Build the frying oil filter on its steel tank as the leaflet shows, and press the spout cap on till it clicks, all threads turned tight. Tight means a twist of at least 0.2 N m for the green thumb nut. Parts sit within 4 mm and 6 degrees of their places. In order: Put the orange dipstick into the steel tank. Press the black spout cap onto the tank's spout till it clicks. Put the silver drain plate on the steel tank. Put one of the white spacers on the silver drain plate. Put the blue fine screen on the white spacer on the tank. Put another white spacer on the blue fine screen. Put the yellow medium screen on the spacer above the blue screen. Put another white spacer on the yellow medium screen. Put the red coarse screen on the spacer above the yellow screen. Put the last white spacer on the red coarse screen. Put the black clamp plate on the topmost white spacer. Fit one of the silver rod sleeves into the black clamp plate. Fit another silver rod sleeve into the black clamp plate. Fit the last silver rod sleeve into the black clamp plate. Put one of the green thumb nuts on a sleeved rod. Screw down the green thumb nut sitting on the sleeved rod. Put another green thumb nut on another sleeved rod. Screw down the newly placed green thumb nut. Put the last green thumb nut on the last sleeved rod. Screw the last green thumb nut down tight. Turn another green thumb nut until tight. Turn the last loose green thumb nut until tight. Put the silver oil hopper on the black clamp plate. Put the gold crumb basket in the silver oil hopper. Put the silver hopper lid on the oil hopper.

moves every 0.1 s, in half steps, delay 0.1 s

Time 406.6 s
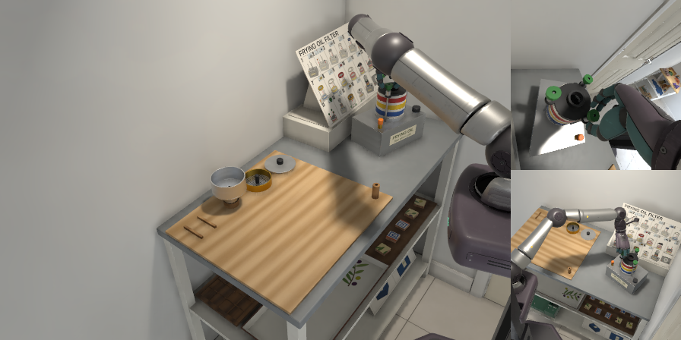C536 R600663588499600500599501516031t515524624i524569625m506570625r490540563l478539558e572596493

R502498494502370500500r500500502
R502498496502366500500r500500502
R502500496502370500500r500500502
R502500496502376500500
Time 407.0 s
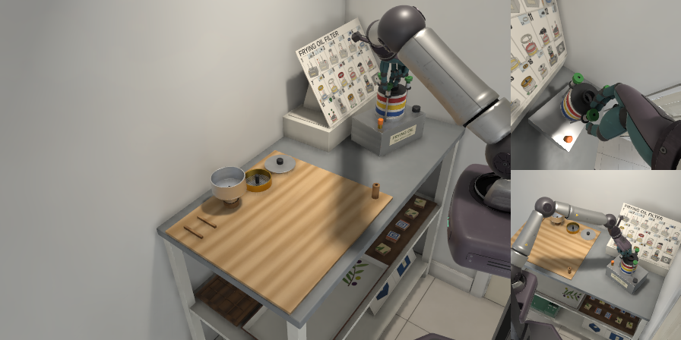C536 R600663588499600498567502575031t515524624i524570625m507570625r490540565l479539559e573581484

R500498496504384500500
R498496498504392500500
R498492498504398502500
R498492500502400502500
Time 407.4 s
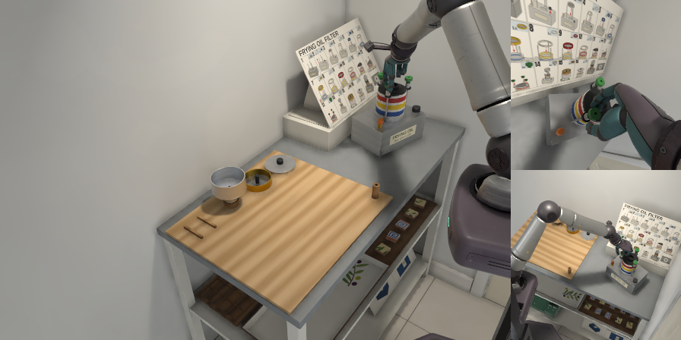C536 R600664587501600498505502600031t515524624i524570625m507570625r490540566l479539559e598565485

R500490500502400502500
R500490500502396504500
R502490500502388504500
R504490500502378506500
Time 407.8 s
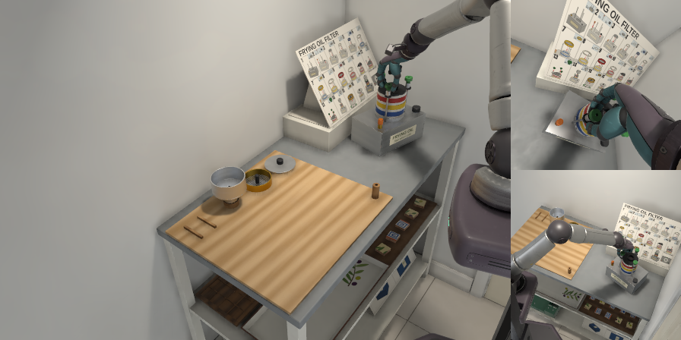C536 R600664587502600498447502585031t515524624i524570625m507570625r490540566l479539559e629566490

R504492500502370504500
R504494500500368504500t500505500i500496500m500495500
R504496498500374504500
R504498498498380504500t500501500i500496500m500495500
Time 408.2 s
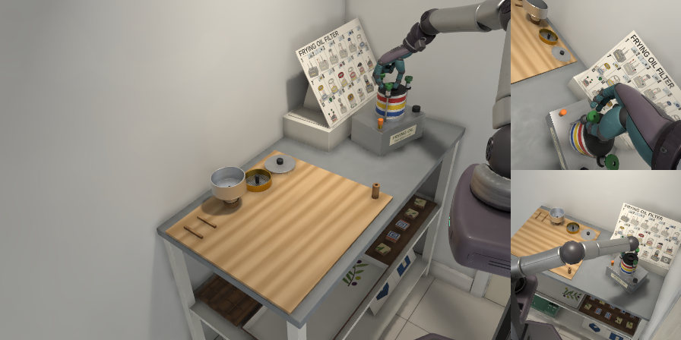C536 R600663588501600500401501517026t515525625i524567625m507566625r490540566l479539559e646588503

R504500496498410502500i500496501m500494500
Rt500499500i500496501
R502500494500504500500t500503500i499500500m500499500
R502498496500554500500t500510498i499498498m499498498r500500499l500500499
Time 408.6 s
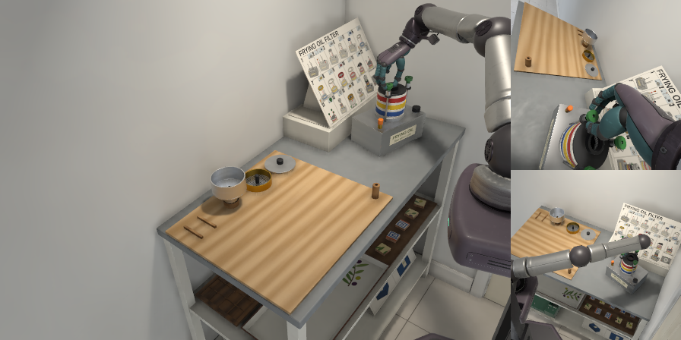C536 R600663588500600500402500481022t515525625i524563626m507562626r490540566l479539559e640600510

R504498496500590500500t501515497i499497498m499496498r500500497l501500497
R502498496500614500500t502515496i500495498m499494497
R500498496500626500500t503515496i499494499m500492497r500500497l501501497
R500498496500630502500t503516495i499494498r500500497l501500497
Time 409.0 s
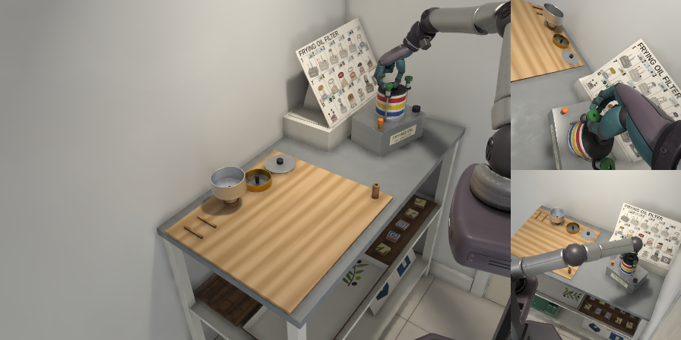C536 R600663588501600499408501539019t514529624i524562625m506563625r490540563l479539556e646582500

R500498494502630502500i499494498r500500497l500500498
R502500494502622500500r500500497l500500498
R500500494502616500500m500491496r500501497l500500498
R500500496502606500500
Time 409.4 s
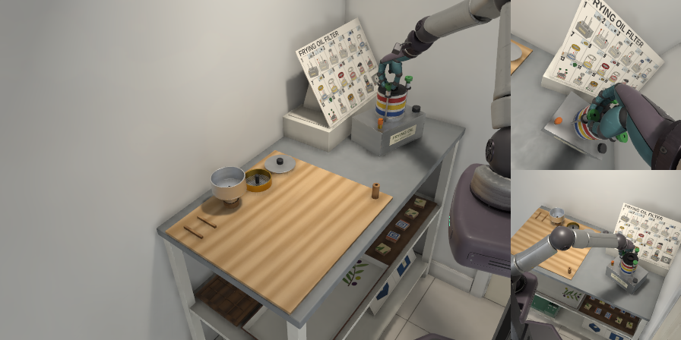C536 R600664588500600499458501591018t514530624i524563625m506564625r490540559l479539553e629566490

R500498496502602500500t504514496i499493498r500501498l500501498
R500498496500598500500
R500498496500602498500
R500498496500608498500r499501499l500501499
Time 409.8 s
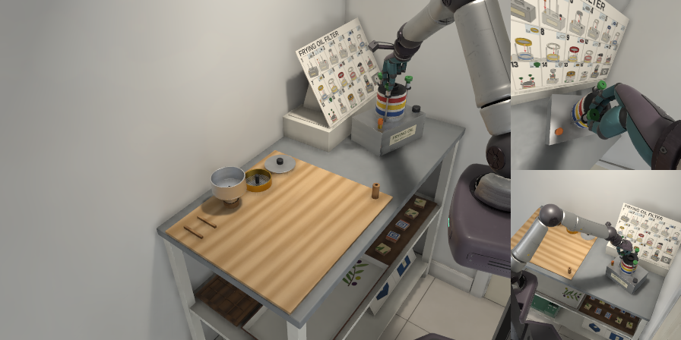C536 R601664588499600499516502599018t515530624i524563625m507563625r490541557l479540551e598565485

R500496496502616496500
R500496496502624496500
R498496496502630496500i498492498r500502499l500501500e402618526
R498496496502632498500
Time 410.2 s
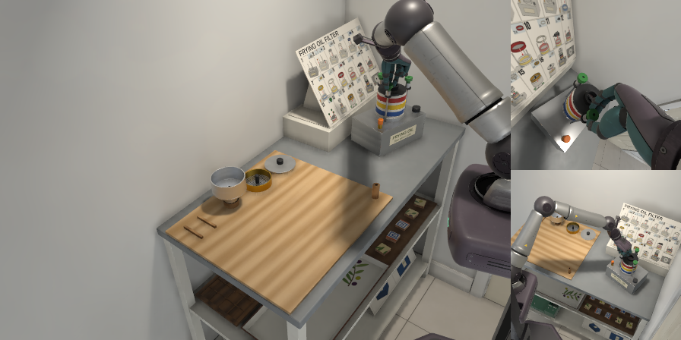C536 R601663588499600499577501564018t516530624i524563625m507563625r490542556l478541551e573582485

R500496496500630498500
R500496496500626498500
R500496496498606498500t501508498i499496499m500495499
R500496496498568498500t500501500i500499500m500499500
